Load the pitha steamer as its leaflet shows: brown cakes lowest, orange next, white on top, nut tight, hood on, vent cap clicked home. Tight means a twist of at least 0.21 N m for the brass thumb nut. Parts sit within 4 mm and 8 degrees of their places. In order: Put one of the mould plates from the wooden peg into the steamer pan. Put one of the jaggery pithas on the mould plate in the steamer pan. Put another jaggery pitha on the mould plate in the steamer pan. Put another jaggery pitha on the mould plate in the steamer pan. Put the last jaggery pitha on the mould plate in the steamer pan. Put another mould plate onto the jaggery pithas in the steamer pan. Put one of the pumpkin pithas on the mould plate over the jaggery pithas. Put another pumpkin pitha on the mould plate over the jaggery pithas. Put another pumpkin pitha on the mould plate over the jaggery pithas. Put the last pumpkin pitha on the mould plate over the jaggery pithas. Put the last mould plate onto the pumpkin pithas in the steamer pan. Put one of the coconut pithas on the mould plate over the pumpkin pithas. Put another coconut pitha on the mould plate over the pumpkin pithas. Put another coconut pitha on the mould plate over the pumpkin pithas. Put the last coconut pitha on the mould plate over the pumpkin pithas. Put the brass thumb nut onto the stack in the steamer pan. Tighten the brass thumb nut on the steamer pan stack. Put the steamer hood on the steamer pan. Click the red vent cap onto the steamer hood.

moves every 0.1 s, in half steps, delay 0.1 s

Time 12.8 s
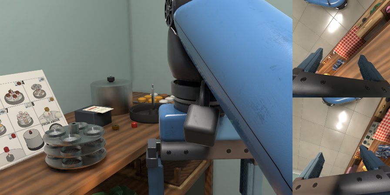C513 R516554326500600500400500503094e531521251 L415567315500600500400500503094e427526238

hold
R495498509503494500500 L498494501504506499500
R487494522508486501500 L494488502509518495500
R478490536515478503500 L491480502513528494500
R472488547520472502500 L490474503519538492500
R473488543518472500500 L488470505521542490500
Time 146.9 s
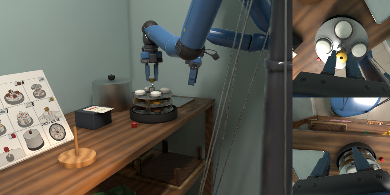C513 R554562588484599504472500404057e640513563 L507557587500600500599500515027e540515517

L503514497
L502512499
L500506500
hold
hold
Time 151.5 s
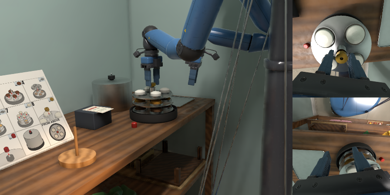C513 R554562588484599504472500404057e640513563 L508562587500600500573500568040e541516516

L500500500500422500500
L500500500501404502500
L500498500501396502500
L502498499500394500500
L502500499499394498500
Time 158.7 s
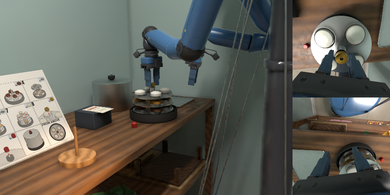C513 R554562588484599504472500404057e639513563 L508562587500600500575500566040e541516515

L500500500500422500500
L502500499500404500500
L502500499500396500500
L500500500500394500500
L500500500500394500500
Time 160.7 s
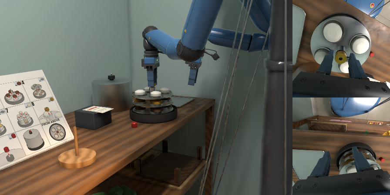C513 R554562588484599504472500404057e640513563 L508562587500600500481500402040e541516515

L500500500500394500500
L500498500500394500500
L500498500500394500500
L500500500500394500500
L500500500500394500500
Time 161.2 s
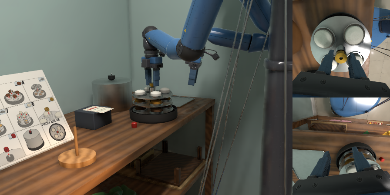C513 R554562588484599504472500404057e640513563 L508562587500600499573499432040e541516516

L500500500501396502460
L500498500501414502500
L500500500500436500500
L500500500500466500500
hold
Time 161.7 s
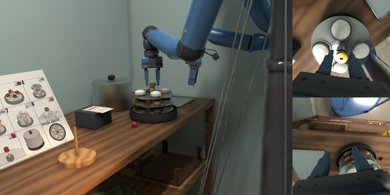C513 R554562588484599504472500404057e640513563 L508562587500600500599500510034e541516515

L500498500500498500500
hold
hold
hold
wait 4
L500496500500526500500
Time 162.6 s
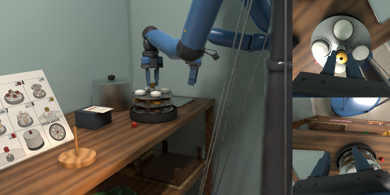C513 R554562588484599504472500404057e640513563 L508562587500600500599500515028e541516515

L500496500500554500500
L500498500500578500500
L500498500500596500500
L500498500500604500500
L500498500500606500500
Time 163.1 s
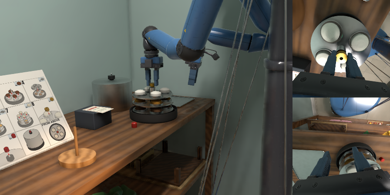C513 R554562588484599504472500404057e639513563 L508562587500600500587500451027e541516516

L500498500500606500500
L502498499500606500500
L502498499500606500500
L502498499500606500500
L502498499500608500500
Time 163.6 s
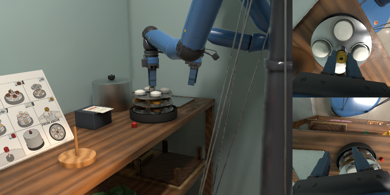C513 R554562588484599504472500404057e639513563 L508562587500600500505500400027e541516516

L502498499500606500500
L500498497500606500500
L500498497500606500500
L500498497500606500500
L500498497500606500500
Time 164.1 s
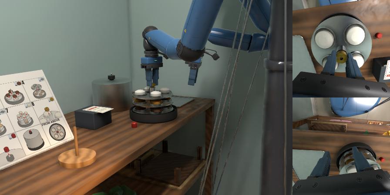C513 R554562589484599504472500404057e640513563 L508562587500600500418500443027e541516515

L500498497500606500500
L500498497500606500500
L500498497500606500500
L500498497500606500500
L500498497500606500500
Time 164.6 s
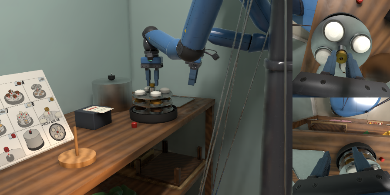C513 R554562588484599504472500404057e640513563 L508562587500600500408500539027e541516515

L499498496498606501500
L497498497498606501500
L497498497500606500500
L499498498500606500500
L499498498500606500500
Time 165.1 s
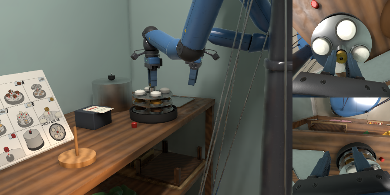C513 R554562588484599504472500404057e640513563 L508562587500600500484500599027e541516515

L499498498500606500500
L499498498500602500513
L499498498500586500500
L499498498500564500500
L499500498500536500500
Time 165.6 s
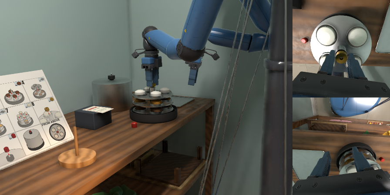C513 R554562588484599504472500404057e640513563 L508562587500600500568500573040e541516515

L500500500
hold
hold
hold
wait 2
L500500500500476500500
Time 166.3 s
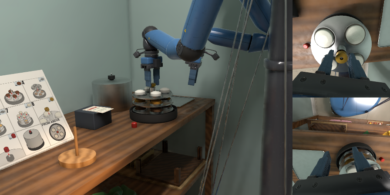C513 R554562588484599504472500404057e639513563 L508562587500600500575500566040e541516515

L500500500500446500500
L500500500500422500500
L500498500500404500500
L500498500500396500500
L500500500500394500500
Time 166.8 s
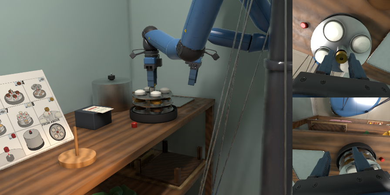C513 R554562588484599504472500404057e640513563 L508562587500600500519500598040e541516515

L502500499500394500500
L502500499500394500500
L500500500500394500500
L500500500500394500500
L500500500500394500500
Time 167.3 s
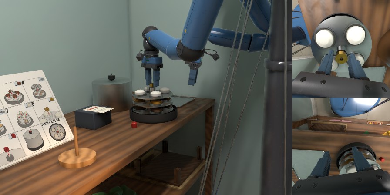C513 R554562588484599504472500404057e640513563 L508562587500600501426500568040e541516515

L500500500500394500500
L499500498499394498500
L499498498499394498500
L500498500500394500500
L501500502500396500500
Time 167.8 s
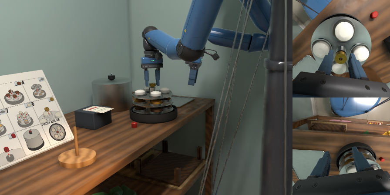C513 R554562588484599504472500404057e640513563 L508562587500600500407500464040e541516515

L500500500500394500500
L500498500500394500500
L500498500500394500500
L500500500500394500500
L500500500500394500500
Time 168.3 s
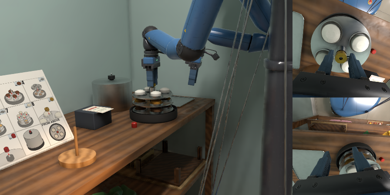C513 R554562588484599504472500404057e640513563 L508562587500600500471500404040e541516516

L500500500500394500500
L500500500500394500500
L500500500500394500500
L500498500501394502500
L500498500501394502500
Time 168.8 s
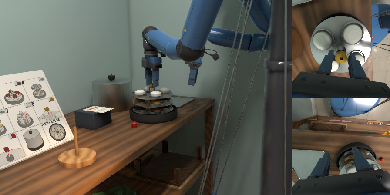C513 R554562588484599504472500404057e640513563 L508562587500600500566500425040e541516516

L502500499500394500500
L502500499500398500460
L500500500500414500500
L500500500500436500500
L500500500500466500500
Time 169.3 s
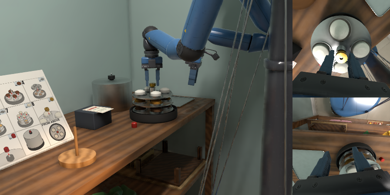C513 R554562588484599504472500404057e640513563 L508562587500600500600500505030e541516515

hold
L500498500500498500500
hold
hold
hold
L500498500500526500500
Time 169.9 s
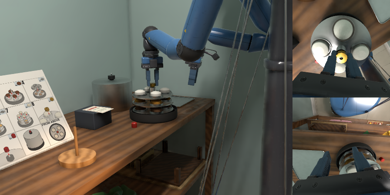C513 R554562588484599504472500404057e640513563 L508562587500600500599500515027e541516515

L500498500500554500500
L500500500500578500500
L500500500500596500500
L500500500500604500500
L500500500500606500500
